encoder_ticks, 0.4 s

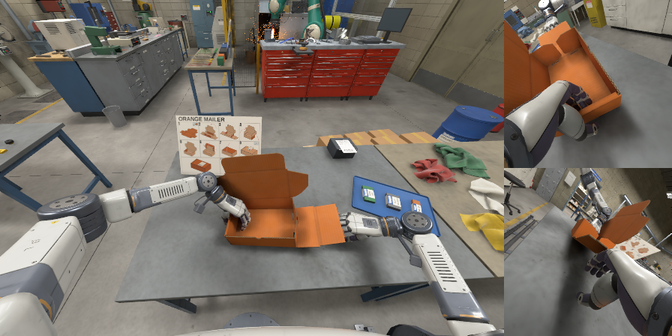R joints -12 38 17 94 102 -87 -86, 379 -331 846, 11 43 -90, 23 87 44, 47, tips 15 16 124, 21 78 125, 3 78 125, -13 79 122, -28 80 109. L joints 63 32 -91 84 111 -58 -60, 446 48 825, -23 0 -97, 18 98 -4, 38, tips 15 -19 124, 21 -73 125, 5 -72 124, -12 -72 120, -27 -76 110. Torso joints 745. Base. Head -2 45. Camera 131 -3 1460, 71 -3 -70, -4 -100 0
1915,2475,2237,3116,3209,1061,1065,47,15,16,124,21,78,125,3,78,125,-13,79,122,-28,80,109,2764,2409,1013,3000,3307,1387,1371,38,15,-19,124,21,-73,125,5,-72,124,-12,-72,120,-27,-76,110,745,0,0,2048,2020,2558

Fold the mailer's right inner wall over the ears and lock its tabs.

1924,2465,2236,3119,3232,1051,1066,47,15,16,124,21,77,125,4,78,125,-13,79,122,-28,80,109,2753,2400,1011,2980,3306,1390,1356,39,15,-20,124,22,-74,125,4,-76,126,-12,-78,122,-27,-76,110,745,0,0,2048,2020,2558
